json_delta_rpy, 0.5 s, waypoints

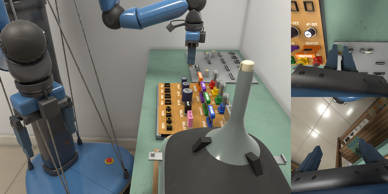R 357 -301 862, 0 0 -100, 14 99 0, 94. L 421 328 844, 0 1 -100, -34 94 1, 15. Base. Camera 782 -547 1221, -48 72 -51, 84 55 -2

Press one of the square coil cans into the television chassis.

{"right": {"position": {"x": 0.0, "y": -0.1, "z": 0.0}}, "left": {"position": {"x": 16.0, "y": -178.9, "z": -10.3}, "rotation": {"roll": -0.6, "pitch": 0.0, "yaw": 8.3}, "grip": 0.00}, "base": {"forward": 0.1, "left": 0.0, "turn_left": 0.0}}
